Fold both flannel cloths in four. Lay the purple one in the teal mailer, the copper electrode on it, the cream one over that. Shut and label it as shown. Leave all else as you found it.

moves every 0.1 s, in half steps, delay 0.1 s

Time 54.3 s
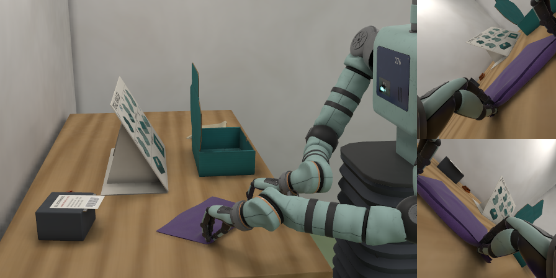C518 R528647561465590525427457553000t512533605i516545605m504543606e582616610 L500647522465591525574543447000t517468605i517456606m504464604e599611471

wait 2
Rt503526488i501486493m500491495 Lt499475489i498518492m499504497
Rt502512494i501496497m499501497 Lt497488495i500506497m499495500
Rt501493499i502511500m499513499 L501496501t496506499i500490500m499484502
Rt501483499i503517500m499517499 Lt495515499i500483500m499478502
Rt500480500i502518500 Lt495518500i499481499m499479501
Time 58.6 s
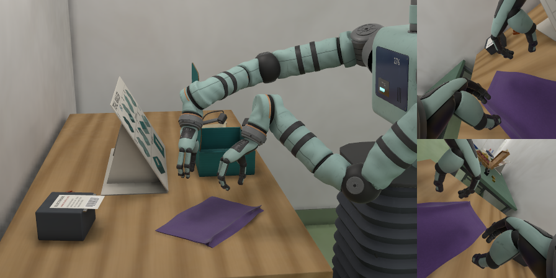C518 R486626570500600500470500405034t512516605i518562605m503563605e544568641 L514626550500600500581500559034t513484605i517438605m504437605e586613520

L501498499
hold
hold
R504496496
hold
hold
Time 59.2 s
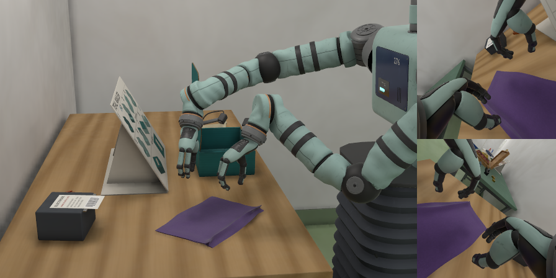C518 R486625570500600500470500405034t512516605i518562605m503563605e544568641 L514625550500600500581500559034t513484605i517438605m504437605e586613520

R506522486t500498500i500502500m500502500 L500520489t500502500i500498500m500498500e491498467
R509548475t500493500i500508500m500507500 L499548479t500507500i500492500m500492500e491502443
R513566464501500499500t500490500i500510500m500510500 L498568469t500509500i500490500m500490500e498504439
R513576458 L497576465t500508500e503506445
R511568465501500501500 L498568472503500500500e503502456
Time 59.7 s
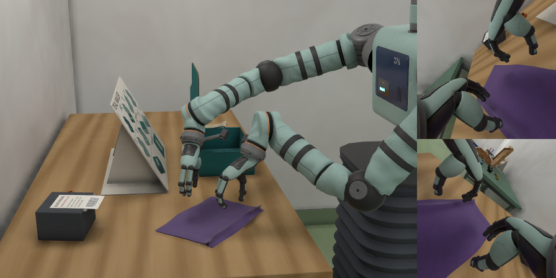C518 R488635565501600500470500405045t512511605i518569605m503568605e545574635 L514635546500600499581500559045t513489605i517431605m504431605e585614511

R509556478 L499554482
R507536490 L500534492
R506522497 L503518497
R503508500 L503506500
hold
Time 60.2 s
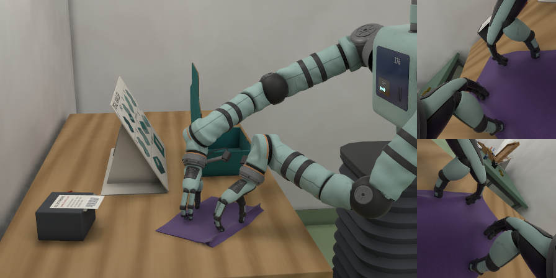C518 R489649559501600500470501405054t512505605i518572605m503572605e547581625 L513649542500600500581500559053t513494605i517428605m504427605e586614504

Rt501501500
Lm499501501
Rt501502500i500496501m500498501 L501502501t500497500i500504501m500503501
R504504504t500505500i500494501m500495501 L503502503t500495500i500506501m500505501
R505504506 L504502504i500505500m500505500
R507504507i500496500m500495500 L505504506t500496500m500505500
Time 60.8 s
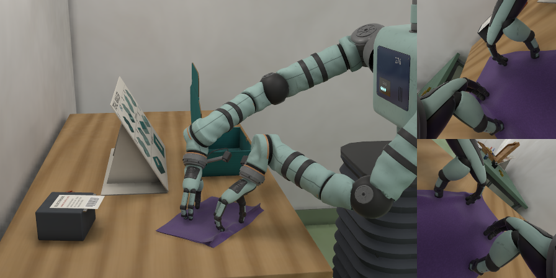C518 R489649559500600500470500405053t512506605i518571606m503571605e547582626 L513649542499600500581500559051t513492605i517429606m504428605e586614504

R507504507t501505500i500496499m500495500 L507504507t500496500i500503500m500505500
R505506509m500495500 L507502507t500496500i500505500m500505500
R505504509t501504500i500495500m500495500 L505502506t501496500m500505500
R505504509t501504500i500495500m500495500 L505504506t501496500i500505500m500505500
R505504509t501504500i500495500 L507504507t501496500i500505500m500505500
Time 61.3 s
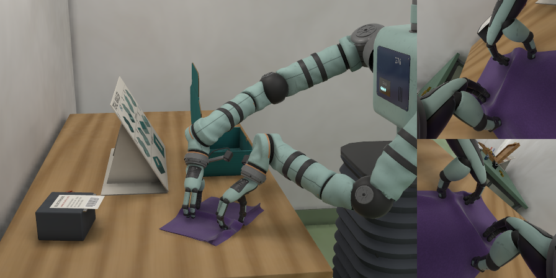C518 R490649560500600500470500405042t512512604i518566605m503566605e547582628 L514649543499600500581500559040t512487604i518433606m504434605e586615505

R507504510t501504500i500495500m500496500 L507504507t501496500i500505500m500505500
R505504509t501504500i500495500m500496500 L505504506t501496500i500505500m500505500
R505504509t501504500i500495500m500496500 L507504504i500506500m500505500
R505504509t501504500i500495500m500496500 L508504506t501496500m500505500
R505504509t501504500i500494500m500496500 L507504507i500506500m500505500
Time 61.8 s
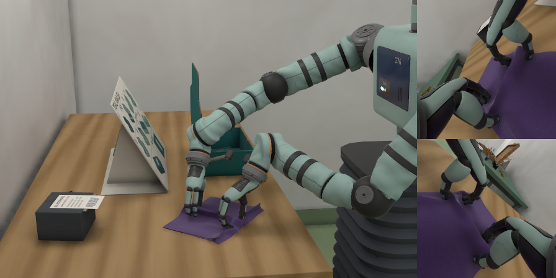C518 R491649562500600500470500405031t512517604i518562605m503561605e547582630 L515649545499600500581500559030t512481604i518436606m504439605e587615506

R507504510t501504500m500496500 L507504507t500497500i499507499m500505500
R505506512i499493499m500496500 L508504506t500497500i499507499m500505500
R504506510t501503500i499493499m500496500 L507504504t500497500i499507500m500505500
R504506510t501503500i499498499m500495500 L507504504t500497500m500505500
R504504510t501503500 L507504504t500497500i500505500m499500500
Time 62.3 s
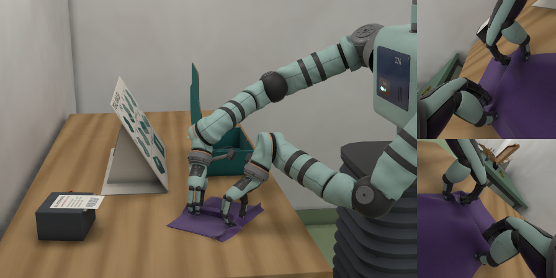C518 R492649563500600500470500405022t512523604i518557606m504556605e548582633 L516649546499600501581500559019t512476604i518443605m504444605e588616507

R504504510m500495500 L507504504t500497500i500507499
R504504510t500502500i500501500m499500500 L508504506t500496500i500503499
Rt500502500 Lt500496500
Rt500502501m500501500 Lt500496500
Rt500502500i500501500 Lt500496500
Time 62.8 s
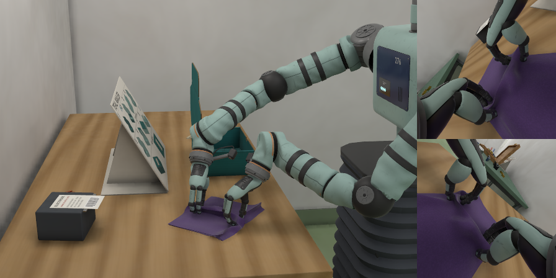C518 R493649564500600500470500405017t512527604i518557605m503555605e548581634 L517649547499600500581500559015t512472604i518444606m503444605e588616508

Rt500503500 L503502500t500496500i499502500
R501496504t500504500i500501500 L503494500t500495500
R500486503m499500500 L503484500t500495500
R501474501t500503500 L501474501t500495500e494496505
R503466500t500503500i500501500 L503468500t500495500e491496505
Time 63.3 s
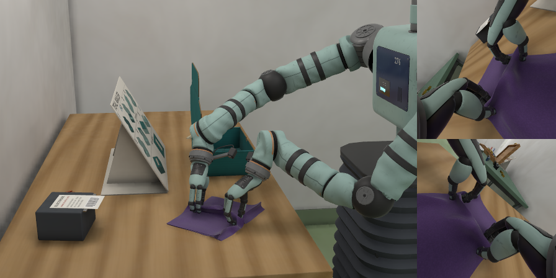C518 R493649565500600501470501405015t512530604i518558605m504556605e548581635 L517648547500600501581500559010t512468605i517445606m503444605e588616508

R504476499t500503500 L504478499t500495500
Rt500503500m501500500 L503490500t500495500i500502500
Rt500503500i500501500 L501496499t501491496i500508498m500504499
Rt500503500 Lt502481491i500516495m501509497
Rt500503500 Lt503475488i499519493m501511497
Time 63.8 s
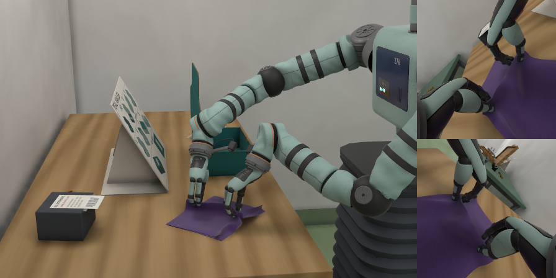C518 R493644565500600501470501405011t513534604i518559605m504556605e547578637 L517643548500600501581500559002t513461605i517447606m503444605e588616509

Rt500504500i500501500
Rt500504500
Rt500504500
Rt501506497i500495499m500497499 Lm500509496
Rt502517493i499487498m500492498 Lt504473486i501519492
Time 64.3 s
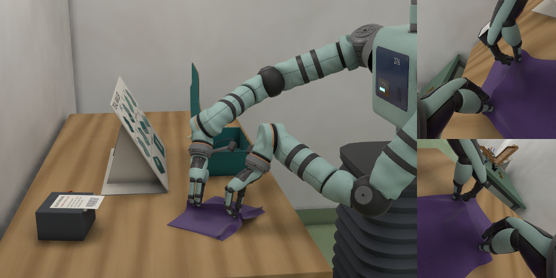C518 R493644565500600501470501405007t513539605i518561605m504556605e547578637 L517643547500600501581500559001t512461605i515448606m504447606e588616509

Rt503525487i499482495m500489497 Lt505470484i501521491m500510495
R503496500t503525486i499482494m500489496
R503490500t504526486i500482494 L503492500
R503482500 L503482500m500511495
R503472500 L501472499i492517492
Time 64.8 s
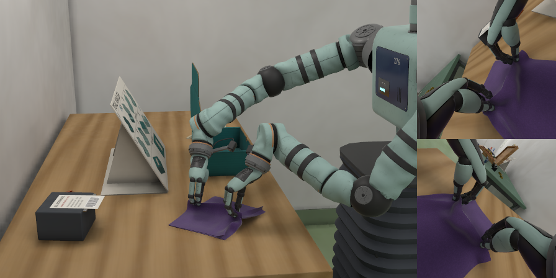C518 R493644565500600501470501405000t513543603i517556605m504554605e547578637 L517643547500600501581500559000t514461605i524450605m504447605e588616509

R503464500 L501464499t504470484i492516493
R503472500m500488495 L503472500
Li491514494
R500494500 Li491514493
R500496500 Li492516492
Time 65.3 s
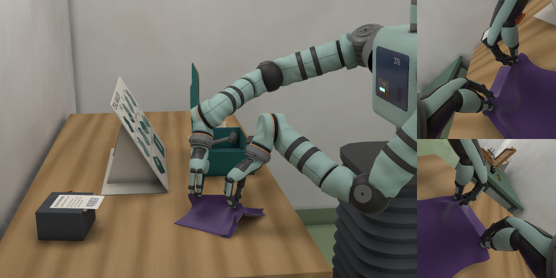C518 R493637565500600501470501405000t514544603i519557605m503554605e546575639 L517637548500600501581500559000t512459604i524453605m503447605e588616512

Rt503526485 Li497519491
hold
Rt503516490m501496499 Li494516492
Ri498488495m501496499 Li497517492
hold
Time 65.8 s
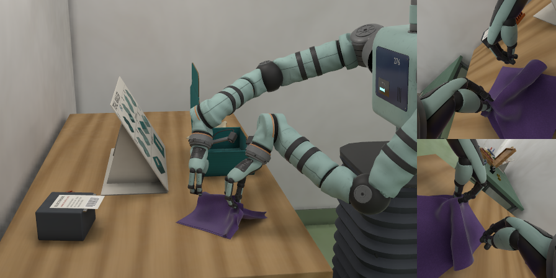C518 R493637565500600501470501405000t512555599i519549603m503546602e546575639 L517637547500600501581500559000t509459604i520453605m502447605e588616512

Rt504513491 Li495512494
Rt504509491
hold
Rt503505495i499492497m500498499
Rt502498500i500498500m500501501
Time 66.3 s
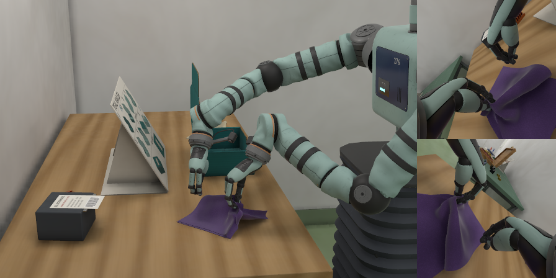C518 R493637565500600501470501405000t512554598i518549603m503545603e546575639 L517637547500600501581500559000t509458603i522457603m503446605e588616512

Rt500483506i500506504m500504503
Rt499484505i500502503m500500503
Rt499485505i500499503m500499503
R504496499t498480503i500499501m500506502
R506490500499498501500t499480502i500505500m500512501
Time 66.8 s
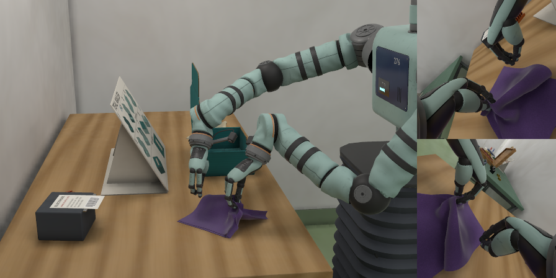C518 R493637565500600501470501405000t513542602i519552607m503545605e546575639 L517637547500600501581500559000t509458603i522458603m503446605e588616512

R510484502496498501500t500479501i499510499m500515500e500492511
R517482503494496503500t500480501i499516499m500517500
R523482504494492503500t500481500i500519498m500517499
R527486505491492503500t500481500i500519499m500519499
R530494505490490501500t501481500i500519499m500519499
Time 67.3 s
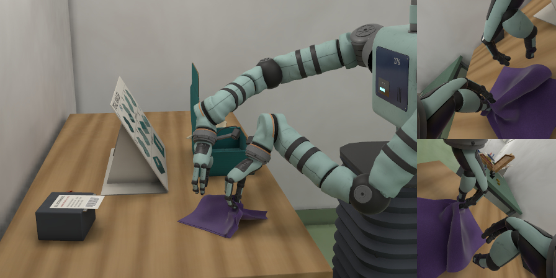C518 R495635565499600497472497404034t512516604i518562607m503562606e546573644 L517637547500600501581500559000t509458603i522458603m503446605e588616512

R531498504490490501500t501483500i499517498m500519500
R530500502490490501500t501488499i499511498
R524500502493492501500t501493499
R517498501494496500500
R508496500497498500500i500501500
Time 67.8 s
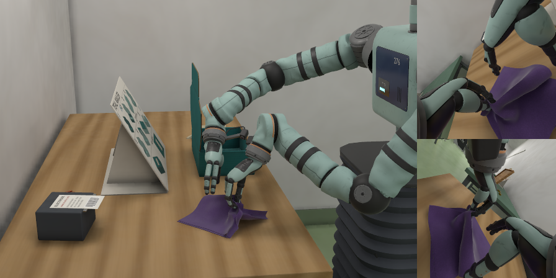C518 R503634566497599488482488402081t513491603i518588604m503589606e550577651 L517637548500600501581500559000t509458603i522458603m503446605e588616512

hold
hold
R506512497t500504501i500493501m500497500
R510526496t500509501i500488501m500491499
R510528496t500512501i500488501m500489500
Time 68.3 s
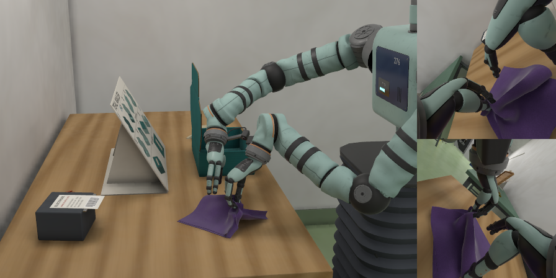C518 R504635566498599487483486402081t513490603i518588605m503589606e551578651 L517637548500600501581500559000t509458603i522458603m503446605e588616512

R509528495t500514500i500488500m500488500
R507522496t499512500i500488500m500488500
R506514497t499512500i500489500m500488500
R500506494503500500500t500507500i500494500m500488500
R493500493504498499500t500505500i500495500m500495500
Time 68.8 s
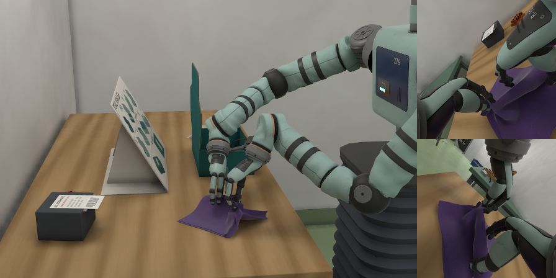C518 R506642566498599487483486402052t513506604i517569605m503573605e552583650 L517637548500600501581500559000t509458603i522458603m503446605e588616512

R490498490506498500500t500504500m500495500
R490498490506500500500t500504500
R490498490506500500500t500501500m500499500
R490498493506498500500t501511498i500491498m500496499
R492496491506498500500t502521495i500484496m500492498
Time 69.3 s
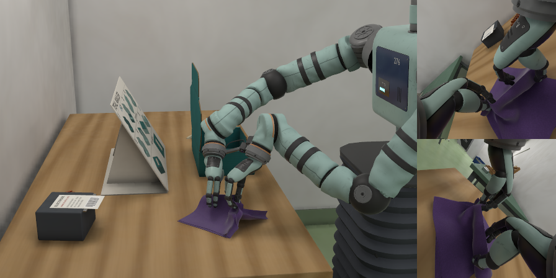C518 R503644564499600491483491402036t513514604i517563605m503563605e550582644 L517637547500600501581500559000t509458603i522458603m503446605e588616512

R492496491506500500500t500501500i500501500m501500500
R492498491506500500500m500503501
R493498493504500499500t499489502
hold
hold
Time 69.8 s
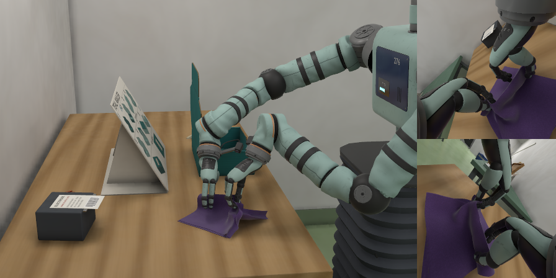C518 R500644562499600496485496401028t513520604i517560605m504562605e548581639 L517637547500600501581500559000t509458603i522458603m503446605e588616512

hold
hold
R501496499501500501500t500505500i500496500m500495500
R499496499503500500500t500504500
R499496499503502500500t500504500i500495500m500495500
R499496499503502500500t500503500i500495500m500495500
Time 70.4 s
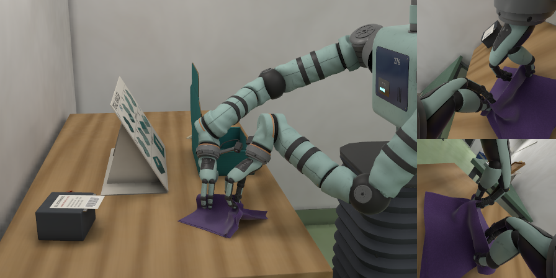C518 R500644562500600497484497401027t513520604i517560605m503559605e548580638 L517637548500600501581500559000t509458603i522458603m503446605e588616512

R497496500t500503500i500496500m500495500
R497494500503500500500t500503500i500495500m500495500
R499494499503502500500t500503500i500495500m500494500
R499496499t500503500i500495500m500494500
Rt500503500i500495500m500494500
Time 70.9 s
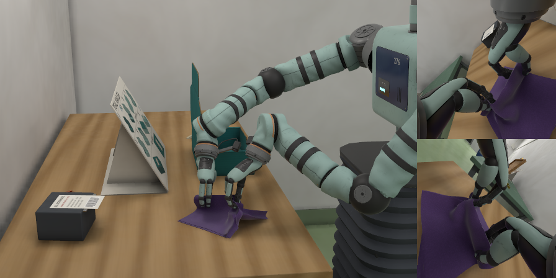C518 R498643562500600500483499401018t513523604i517554605m503553606e547579637 L517637547500600501581500559000t509458603i522458603m503446605e588616512

Rt500503500i500495500m500494499
Rt500504500i500495500m500494500
Ri500495500m500495500
Rt499504500i500494500m500495500
Rt499504500i500494499m500494499
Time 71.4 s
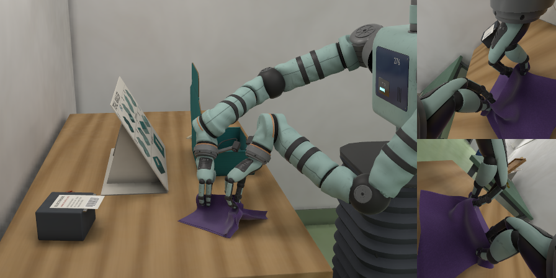C518 R498643561500600500483500402005t513527604i517546606m503544605e547579637 L517637547500600501581500559000t509458603i522458603m503446605e588616512

Rt500505500i500494498
R503496500t500506499i500495498
R501488501501502501500t500508498
R499480501t501517494i499490496m501493496
R497474503500504500500t503525490i498484493m502490495
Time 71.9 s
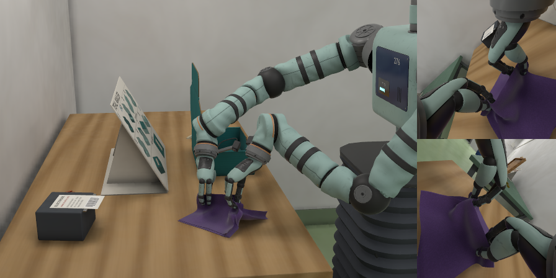C518 R498643562500600500482500402001t513528605i518542605m503541606e547579637 L517637547500600501581500559000t509458603i522458603m503446605e588616512

R496472504500506500500t503527488i497483492m502489494
R497480503
Ri497483491
Rt502527488i497482491
Rt502528488
